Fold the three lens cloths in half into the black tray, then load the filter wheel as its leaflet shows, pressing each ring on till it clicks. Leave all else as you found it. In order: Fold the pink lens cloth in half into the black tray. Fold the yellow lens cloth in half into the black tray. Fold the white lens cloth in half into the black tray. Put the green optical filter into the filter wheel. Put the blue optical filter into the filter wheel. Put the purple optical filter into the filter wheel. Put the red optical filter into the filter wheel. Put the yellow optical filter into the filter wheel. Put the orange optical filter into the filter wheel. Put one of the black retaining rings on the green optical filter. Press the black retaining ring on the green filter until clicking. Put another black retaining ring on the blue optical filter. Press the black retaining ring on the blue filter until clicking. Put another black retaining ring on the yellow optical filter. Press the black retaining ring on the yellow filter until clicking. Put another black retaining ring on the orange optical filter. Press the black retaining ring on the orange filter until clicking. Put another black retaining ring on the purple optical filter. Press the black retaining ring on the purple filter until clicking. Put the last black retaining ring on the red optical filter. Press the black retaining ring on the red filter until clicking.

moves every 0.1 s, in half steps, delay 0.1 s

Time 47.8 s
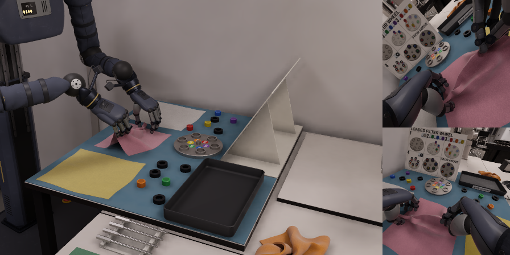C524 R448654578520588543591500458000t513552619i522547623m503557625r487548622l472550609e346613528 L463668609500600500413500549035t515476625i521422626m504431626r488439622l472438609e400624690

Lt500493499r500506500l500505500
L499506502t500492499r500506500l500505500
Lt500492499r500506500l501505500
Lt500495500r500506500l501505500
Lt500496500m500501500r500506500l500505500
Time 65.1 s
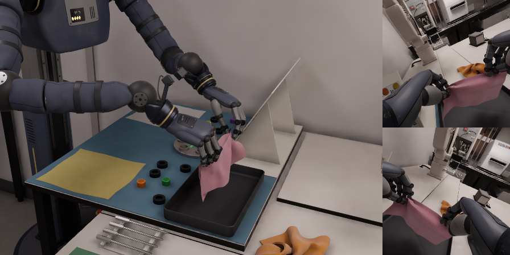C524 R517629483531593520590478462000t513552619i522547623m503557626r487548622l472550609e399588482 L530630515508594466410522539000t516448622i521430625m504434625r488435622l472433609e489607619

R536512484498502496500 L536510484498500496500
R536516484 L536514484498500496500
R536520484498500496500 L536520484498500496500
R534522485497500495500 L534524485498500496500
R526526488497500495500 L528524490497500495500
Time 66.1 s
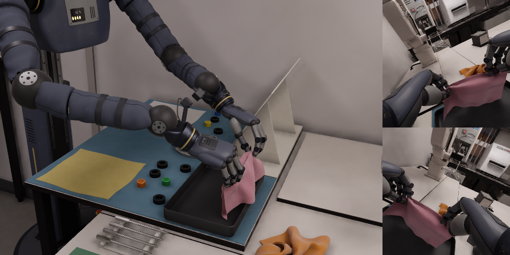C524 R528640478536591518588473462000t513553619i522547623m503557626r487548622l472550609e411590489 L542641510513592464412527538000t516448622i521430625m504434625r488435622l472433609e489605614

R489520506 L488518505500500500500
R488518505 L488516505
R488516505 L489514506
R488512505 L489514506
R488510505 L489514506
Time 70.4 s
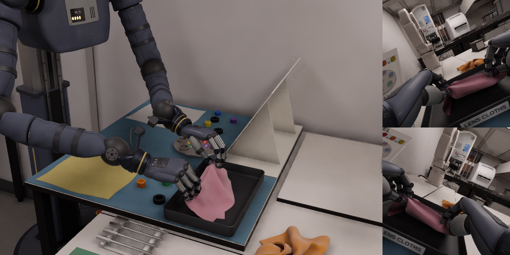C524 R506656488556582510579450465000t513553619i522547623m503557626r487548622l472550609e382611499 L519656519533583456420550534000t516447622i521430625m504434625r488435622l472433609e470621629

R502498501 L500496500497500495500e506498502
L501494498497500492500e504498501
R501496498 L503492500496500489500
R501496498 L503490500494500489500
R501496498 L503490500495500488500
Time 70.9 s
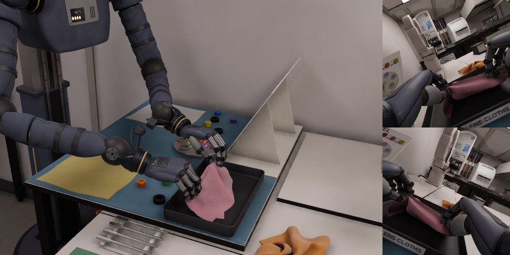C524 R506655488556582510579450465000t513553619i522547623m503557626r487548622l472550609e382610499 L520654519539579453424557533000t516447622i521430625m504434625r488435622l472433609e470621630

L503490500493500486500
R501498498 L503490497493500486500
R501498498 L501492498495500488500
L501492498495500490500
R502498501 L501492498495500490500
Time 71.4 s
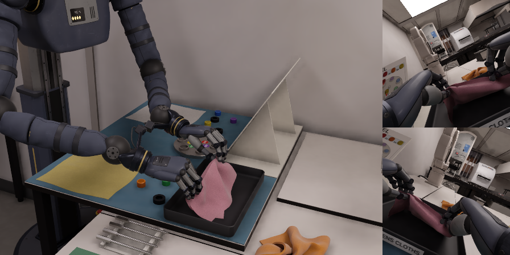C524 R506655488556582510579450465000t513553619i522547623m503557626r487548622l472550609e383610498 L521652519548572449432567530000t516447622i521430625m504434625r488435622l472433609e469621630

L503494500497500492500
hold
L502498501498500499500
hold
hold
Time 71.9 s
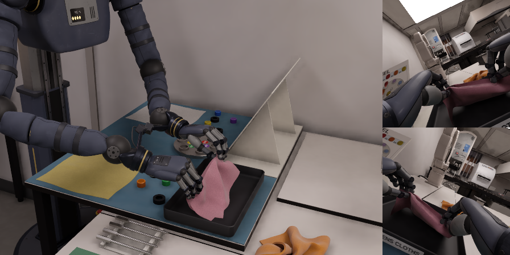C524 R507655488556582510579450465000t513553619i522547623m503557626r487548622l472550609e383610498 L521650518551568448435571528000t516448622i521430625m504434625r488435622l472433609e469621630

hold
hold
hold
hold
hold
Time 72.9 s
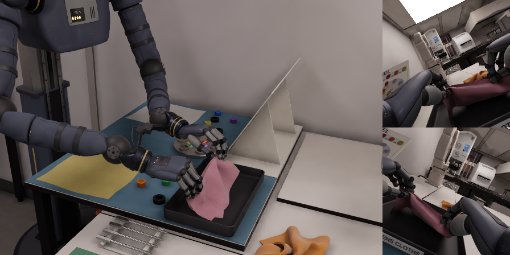C524 R507655488556582510579450465000t513553619i522547623m503557626r487548622l472550609e383610498 L521650519551568448435570528000t516448622i521430625m504434625r488435622l472433609e469621630

R496502502500500503500 L489502506
R496502502 L489502506
R496502502 L486504507
R496504502 L485504505
R496504502502500501500 L483506507
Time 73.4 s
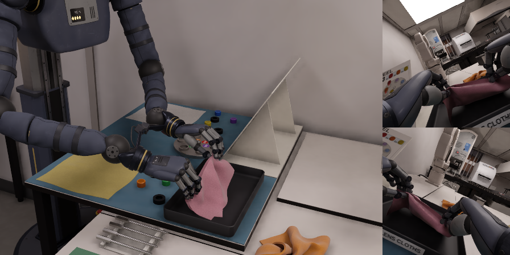C524 R505655488555583510580451465000t513553619i522547623m503557626r487548622l472550609e382610499 L517651520551568448435570528000t516448622i521430625m504434625r488435622l472433609e467622632

R496504502 L486508507
R496504502 L488510505
R496506502500500503500 L489510504
R496506502 L490508505
L493508505
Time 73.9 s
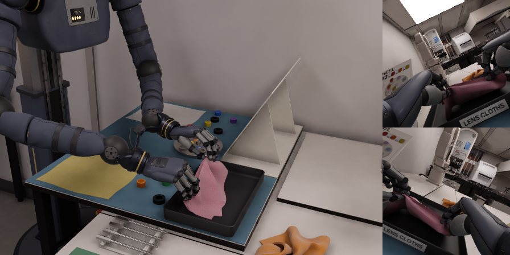C524 R504657489554584511581453465000t513553619i522547623m503557626r487548622l472550609e381610498 L514653521551568448435570528000t516448622i521430625m504434625r488435622l472433609e465623633

R499504502 L495506503
R499502502 L496504502
hold
hold
L500500500
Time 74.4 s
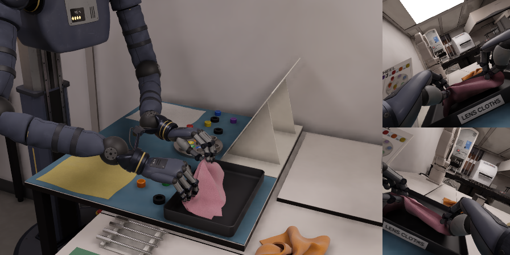C524 R504657489553584511581453465000t513553619i522547623m503557626r487548622l472550609e381611499 L513655522551568448435570528000t516448622i521430625m504434625r488435622l472433609e464623633

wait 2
R501500498 L503498500
R504500498502500501500 L505498497
R505500497 L510498495
R505500497500500503500 L512496495
R507500498502500504500 L514496496
R507500498 L512496495
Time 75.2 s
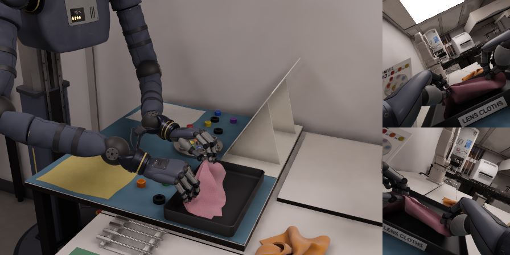C524 R505658488552585511582454465000t513553619i522547623m503557626r487548622l472550609e383609497 L515654521551568448435570528000t516448622i521430625m504434625r488435622l472433609e466623632

R505498497500500503500 L510498495
R504500498 L505498497
L503498500
hold
R500498500 L502500501
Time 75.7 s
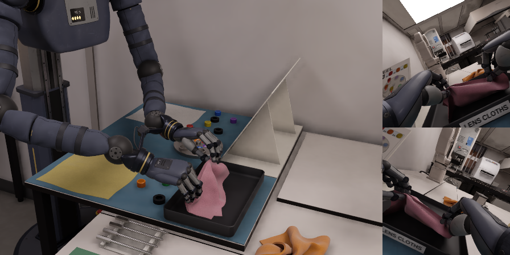C524 R506658488551585512582456464000t513553619i522547623m503557626r487548622l472550609e384609497 L517654520551568448435570528000t516448622i521430625m504434625r488435622l472433609e466622631

hold
hold
Lt499506501i500499500m501499499r500498500l500498500
Lt499522503i500497501m500494500r500493500l500493500
R500500500 Lt500525502i500495501m500491500r500490500l500490500
Lt500526501m500492501
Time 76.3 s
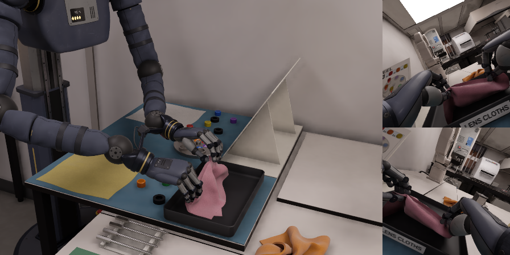C524 R506657488551585512582456464000t513553619i522547623m503557626r487548622l472550609e384609497 L517654520551568448435570528016t515460625i521428625m504431625r488430622l472428609e467622631

Lt500517499
hold
hold
hold
hold
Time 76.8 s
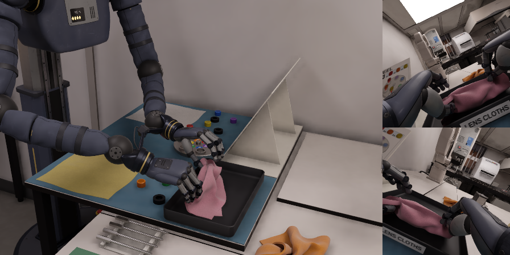C524 R506657488551585512582456464000t513553619i522547623m503557626r487548622l472550609e384609497 L517654520551568448435570528042t515482624i521425626m504425626r488424622l472423609e467622631

hold
L497498500502500501500
L496496502502500504500
L495492503503500508500
L495490503505500510500
L495488503506500511500
L493486505507500514500
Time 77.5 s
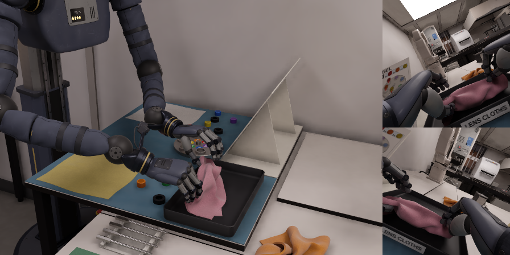C524 R506657488551585512582456464000t513553619i522547623m503557626r487548622l472550609e384609497 L516652521547573450431566530042t515482624i521425626m504425626r488424622l472423609e466623632

L492482506507500517500
L492478506508500518500
L493474508508500518500
L493474508507500519500
L496476507508500518500
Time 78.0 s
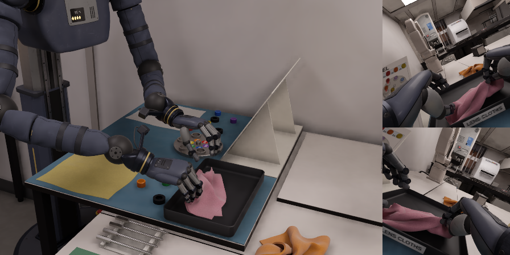C524 R506657488551585512582456464000t513553619i522547623m503557626r487548622l472550609e384609497 L513647523535582455422552534042t515482624i521425626m504425626r488424622l472423609e467623634

L498476506508500515500e521492497
L499478504505500512500
L500482503504500511500
L500486503503500508500
L499488502503500505500
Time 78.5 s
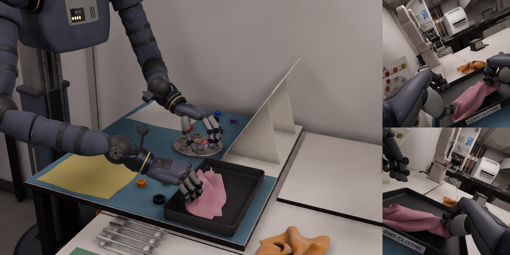C524 R506657488551585512582456464000t513553619i522547623m503557626r487548622l472550609e384609497 L513642524524588459416540536042t515482624i521425626m504425626r488424622l472423609e471621633

L499492502502500504500
hold
hold
hold
Rt505515491i497490495m501491496r500502500l499502500
Rt503496500i499503499m501502498r500508500l498511501
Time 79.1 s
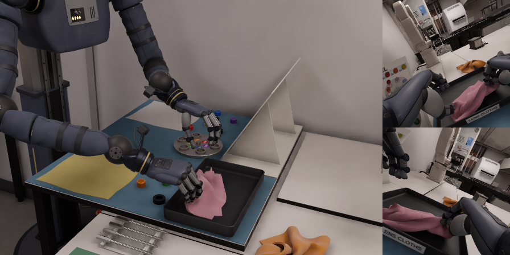C524 R506657488551585512582456464000t513553619i522547623m503557626r487548622l472550609e384609497 L512641525522589460415537537042t515482624i521425626m504425626r488424622l472423609e471621633

Rt502473505i501519502m501512499r499523501l499519501
Rt502466506i502526503m502512499r499527501l500520500
Rt504465506i501524503m501515500r501518499
Rt502485501i500512500m500509500r501507499l501509499
Rt502496500m500504500l501506499
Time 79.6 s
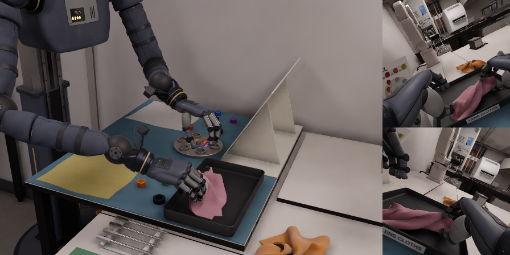C524 R506657488551585512582456464042t514517624i521573625m504575625r487576622l471574610e384609497 L512641525522589460415537537042t515482624i521425626m504425626r488424622l472423609e471621633

Rt501501500
hold
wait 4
L500500500
R498496499502500501500
R496492499502500504500
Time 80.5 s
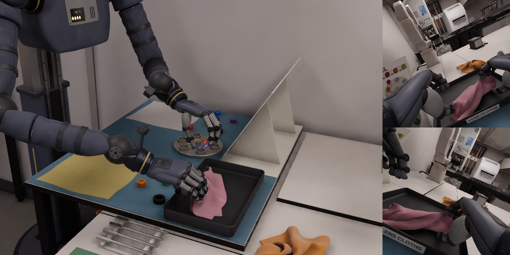C524 R506657488550586512583456464042t515518624i521575625m504575625r487576622l472578609e384608496 L512641525522589460415537537042t515482624i521425626m504425626r488424622l472423609e471621633

R497486497502500507500
R498482496502500510500
R498478493499502513500
R497474492498502517500
R499470489497502519500
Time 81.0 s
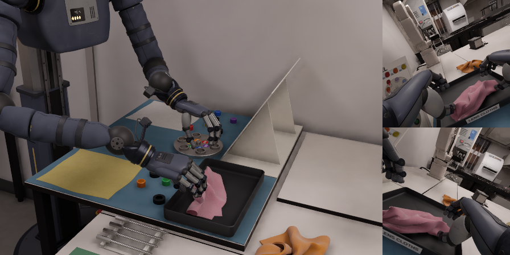C524 R505652486540591511587467463042t515518624i521575625m504575625r487576622l472578609e385605492 L512641525522589460415537537042t515482624i521425626m504425626r488424622l472423609e471621633

R502468489498502520500e518472473
R506470487497504521500e524472476
R509472487496504520500
R509476487498502517500
R511482488498502514500
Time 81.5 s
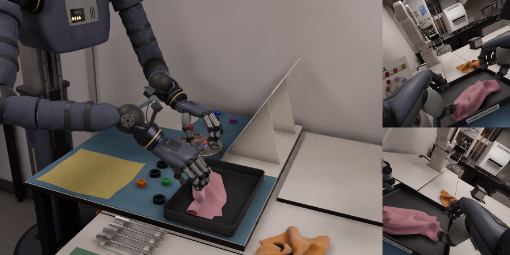C524 R506645483525596509590480461042t515518624i521575625m504575625r487576622l472578609e391598487 L512641525522589460415537537042t515482624i521425626m504425626r488424622l472423609e471621632

R509486489498502511500
R508490494499500510500
R505494494
hold
hold
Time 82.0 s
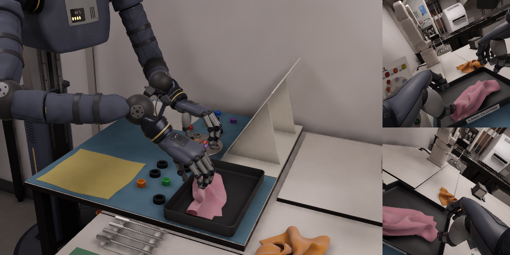C524 R507643481518598508591486461042t515518624i521575625m504575625r487576622l472578609e396596486 L512641524522589460415537537042t515482624i521425626m504425626r488424622l472423609e471621632

hold
L507502498503500500500t500492501i500505500m500506500r500506500l500508500
L514504496504500501500t500489501l500510500
L521506494506498502500t500495500i500506500m500506500r500506499l500504500
L524508494506498502500t500495500i500506500m500506500r500506499l500503500
L528510493507498504500t500498500i500501500m500501500r500504500
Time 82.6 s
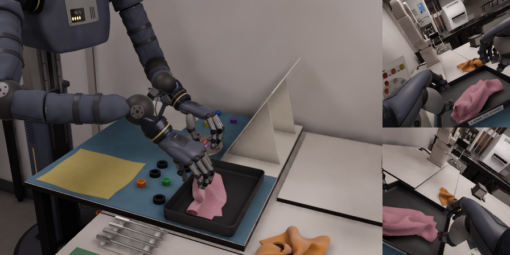C524 R507643481518598508591486461042t515518624i521575625m504575625r487576622l472578609e396596486 L516642524521591464414535538026t515473625i521432626m504432626r488432621l472430610e473620630

L532514491510498504500t500489498i500504499m500502499
L536518489512498505500t500499500i500501500
L536522489515496508500i500502500m500502500
L535526488516496506500
L530530490516496506500
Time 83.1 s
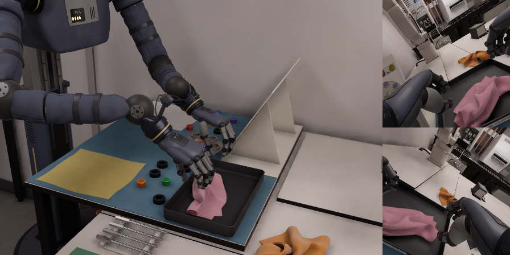C524 R507643481518598508591486461042t515518624i521575625m504575625r487576622l472578609e396596486 L525648521517596476411526539020t515470625i521435625m504435625r488434622l472432610e478616622

L522534493516496506500
L517534496516496506500
L508534497514498505500e508484475
L504534498511498502500
L503534500508500499500
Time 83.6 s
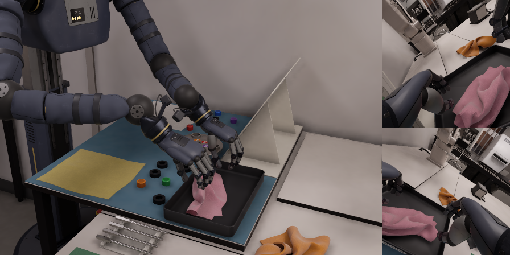C524 R507643481518598508591486461042t515518624i521575625m504575625r487576622l472578609e396596486 L529657520513599489409516539021t515471625i521435625m504435625r488434622l472432610e480612614

L500532500506500500500
L500526500504500501500
L500522500504498501500
L500518500
L500514500503500500500
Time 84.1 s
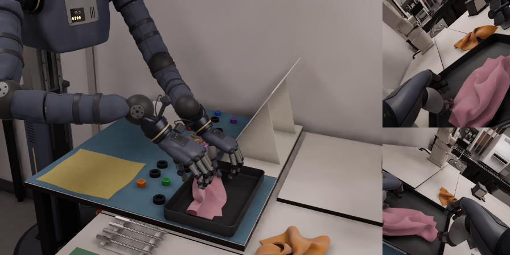C524 R507643481518598508591486461042t515518624i521575625m504575625r487576622l472578609e396596486 L529664520512599494409514539021t515471625i521435625m504435625r488434622l472432610e479611611

L500508500
L500502500
hold
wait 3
L500502500
L500504500
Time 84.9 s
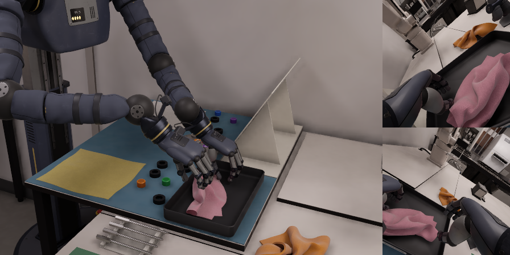C524 R507643481518598508591486461042t515518624i521575625m504575625r487576622l472578609e396596486 L529666520512599495409514539021t515471625i521435625m504435625r488434622l472432610e478611610

L500506500
L500506500
L501506498
L501504498
L502506501
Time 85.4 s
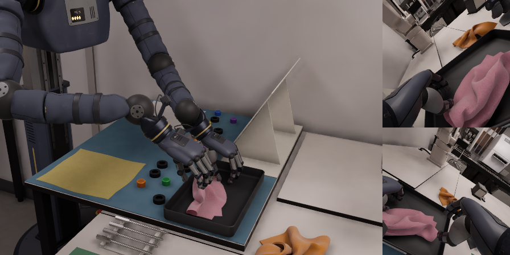C524 R507643481519598508591486461042t515518624i521575625m504575625r487576622l472578609e396596486 L529667520513599495409514539021t515471625i521435625m504435625r488434622l472432610e478611610

L502508501
Lt500500499
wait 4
L504500501t500506501i500495500m500495500r500495500l501495500
L510496501t500507501
L516486500498500499500t500507501
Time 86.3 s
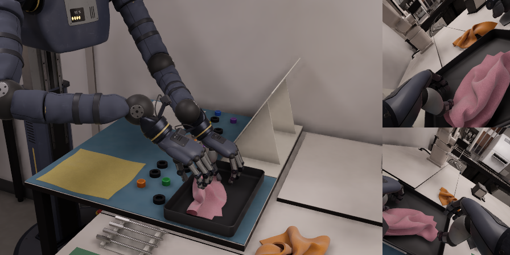C524 R507643481518598508591486461042t515518624i521575625m504575625r487576622l472578609e396596486 L530666520512599495409513539029t515475624i521431625m504431625r488431622l473429610e479611610

L517476499497500500500t500505500
L515466498493500502500t501500500
L514462499492502503500t500498500
L511464499492502503500
L508466499492502503500
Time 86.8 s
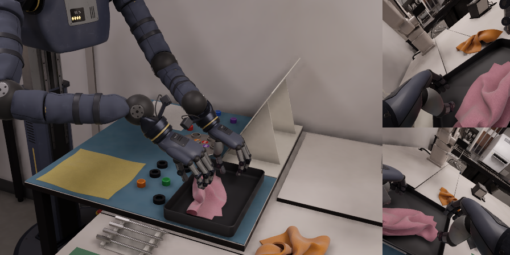C524 R507643481518598508591486461042t515518624i521575625m504575625r487576622l472578609e396596486 L534658520511599489409514539032t515477625i521430625m504430625r488429622l473428610e481610612

L504474501492500503500
L502482501
L500490500
hold
hold
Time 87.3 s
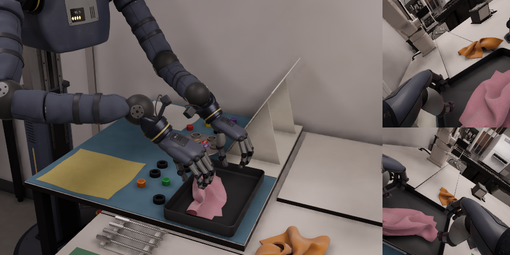C524 R507643481518598508591486461042t515518624i521575625m504575625r487576622l472578609e396596486 L535654520509599486409514539032t515477625i521430625m504430625r488429622l473428610e482610613

hold
L492498501
L482496503500500503500
L472496505
L468496504502500504500
L462498504
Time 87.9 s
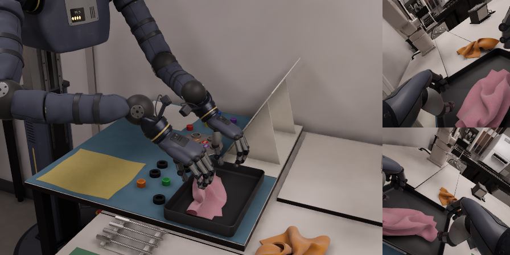C524 R507643481518598508591486461042t515518624i521575625m504575625r487576622l472578609e396596486 L530653520507599486409512539032t515477625i521430625m504430625r488429622l473428610e480612615

L459496504505500504500
L458498506505500507500e493506505
L462496504505500507500
L473502503505500507500
L483506498505500507500
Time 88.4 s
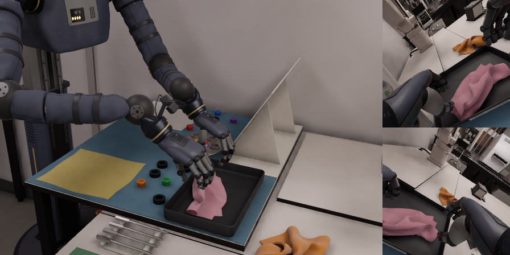C524 R507643481518598508591486461042t515518624i521575625m504575625r487576622l472578609e396596486 L520653521502599489408506539032t515477625i521430625m504430625r488429622l473428610e478614615

L490518499505500504500
L494528498505500504500
L496534499
L498532499502500504500
L500528500
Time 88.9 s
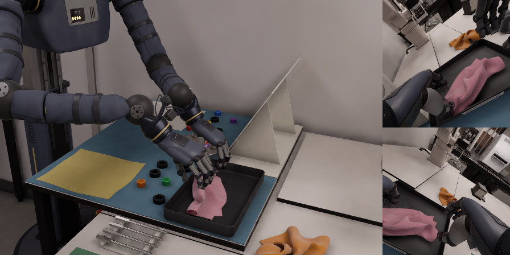C524 R507643481518598508591486461042t515518624i521575625m504575625r487576622l472578609e396596486 L518660521498600493408501539032t515477625i521430625m504430625r488429622l473428610e476614613

L500520500502500501500
hold
L500504500
hold
hold
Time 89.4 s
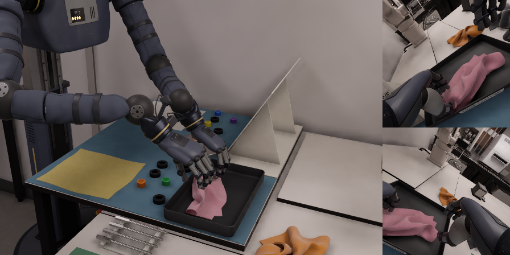C524 R507643481518598508591486461042t515518624i521575625m504575625r487576622l472578609e396596486 L518663521498600494408501539032t515477625i521430625m504430625r488429622l473428610e476614613

Lt500495500i500504500m500504500r500505500l500503500
Lt500494500i500505500m500505500l500504500
Lt500494500i500505500m500505500r500506500l500504500
Lt500495500i500505500m500505500r500506500l500505500
Lt500495500i500505500m500505500r500506500l500505500
Lt500495500i500505500m500505500r500506500l500505500
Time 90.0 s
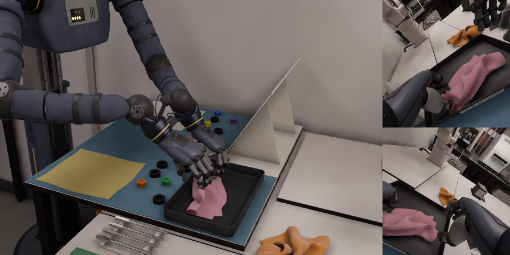C524 R507643481518598508591486461042t515518624i521575625m504575625r487576622l472578609e396596486 L518663521498600494408501539017t515469625i521437625m504437626r488438622l473433610e476614613

Lt500495500i500505500m500505500r500506500l500506500
Lt500495500i500505500m500505500r500506500l500506500
Lt500495500i500506500m500506500r500506500l500506500
Lt500494500i500506500m500506500r500506500l500506500
Lt500494500i500506500m500506500r500506500l500506500
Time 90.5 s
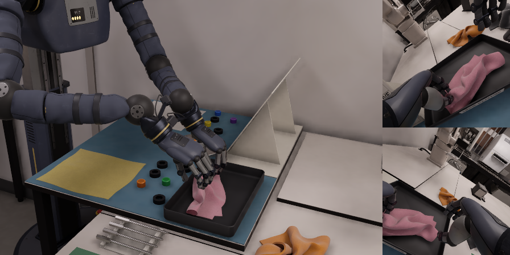C524 R507643481518598508591486461042t515518624i521575625m504575625r487576622l472578609e396596486 L518663521498600494408501539002t515462625i521445626m504445626r487447622l472443610e476614613

Lt500493500i500507499m500506500r500505499l500506500
Lt500493499i500507498m500506499l500506499
Lt500494498i499506498m500502499
Lt501487496i498510497m500505498
Lt501483495i498512496
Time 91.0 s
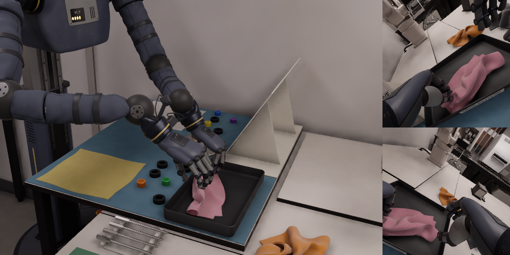C524 R507643481518598508591486461042t515518624i521575625m504575625r487576622l472578609e396596486 L518663521498600494408501539000t514460626i522447626m504451626r487453621l472451609e476614613

hold
Lm501504498
hold
hold
hold
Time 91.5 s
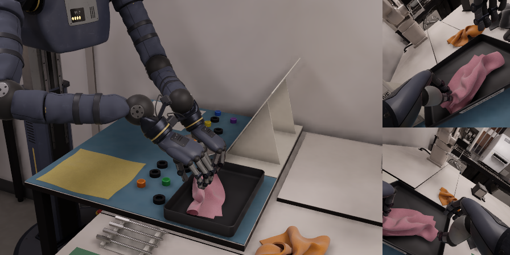C524 R507643481518598508591486461042t515518624i521575625m504575625r487576622l472578609e396596486 L518663521498600494408501539000t514459626i522447626m504452626r487453621l472451609e476614613

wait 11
R498498499503500500500 L500496500
R495498496504500498500 L500492500
R494498492507500498500 L500488500
R491500492510500498500 L500486500
R489500491511500496500 L500484497
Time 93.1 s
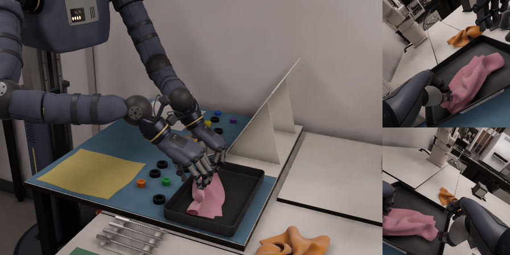C524 R506643480519597512591487461042t515518624i521575625m504575625r487576622l472578609e394595485 L518661521498600494408501539000t514459626i522447626m504452626r487453621l472451609e476613613

R488500489514498496500 L500480497
R486498485517498496500 L500476497
R483498483520498496500 L501474498
R482500484521498494500 L501472498
R480500483521498494500 L501470498m500504498
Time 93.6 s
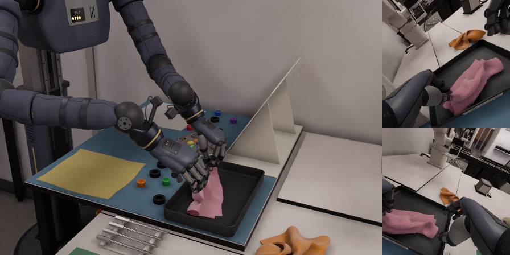C524 R502643477523593528591490460042t515518624i521575625m504575625r487576622l472578609e390594483 L518654520498600493408501539000t514459626i522447626m504452626r487453621l472451609e477613612

R483498483521498494500 L501470498
R483498483521498494500 L501472496
R485500484518498495500 L500476497
R485500487515498495500 L501478498
R488500489514498496500 L501482498
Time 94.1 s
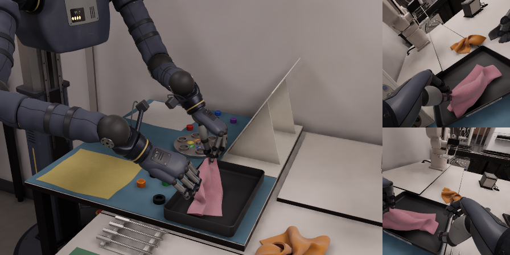C524 R499642473527586543591492460042t515518624i521575625m504575625r487576622l472578609e387594483 L518648520498600494408501539000t514459626i522447626m504453626r487453621l472451609e478611611

R491498492511498496500 L501486498
R495498496508500497500 L500490500
R495500496506500500500 L500492500
R497500497 L500494500
hold
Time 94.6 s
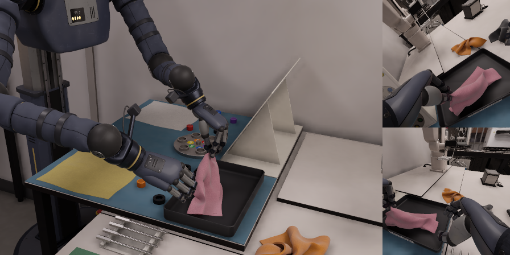C524 R497642472528582550592493460042t515518624i521575625m504575625r487576622l472578609e387594483 L519645519498600494408501539000t514459626i522447626m504453626r487453621l472451609e479611610

R500500500
hold
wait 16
R500500500501500498500 L500494497
R500500500504500498500 L500486494
R499500502506500500500 L498482493499500502500e510492495
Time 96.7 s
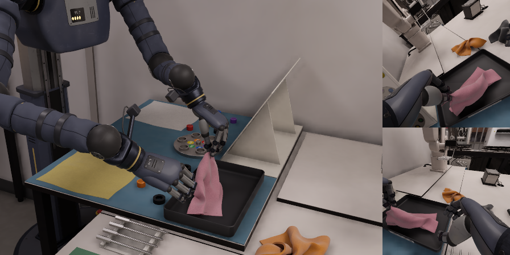C524 R497642472528581551592493460042t515518624i521575625m504575625r487576622l472578609e387595483 L519643519498600494408501539000t514459626i522447626m504453626r487453621l472451609e479610610

R499500502506500500500 L498480493
R499500502505500497500 L499478492
R499500502505500497500 L499476489499500502500
R499502502507500498500 L499474489e515486492
R499502502510498498500 L499468489497500500500e525480496
